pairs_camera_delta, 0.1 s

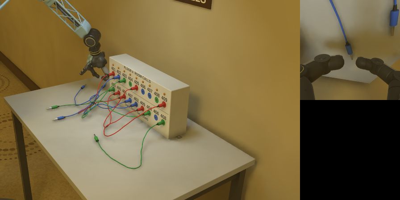R -295 -130 2149, 7 76 65, -83 -32 47, 20, tips 0 -23 158, 30 125 157, 0 21 160, -30 123 159. Base. Camera 888, 3 -90 -43

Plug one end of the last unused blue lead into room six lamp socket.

position x=+0 y=+3 z=+2 rotation rx=-0.7 ry=-1.0 rz=-0.3 grip=+1 thumb thumb_x=+0 thumb_y=+1 thumb_z=+0 index index_x=+0 index_y=+0 index_z=+0 middle middle_x=+0 middle_y=+0 middle_z=+0 ring ring_x=+0 ring_y=+3 ring_z=-2 | base forward=+0 left=+0 turn_left=+0.0
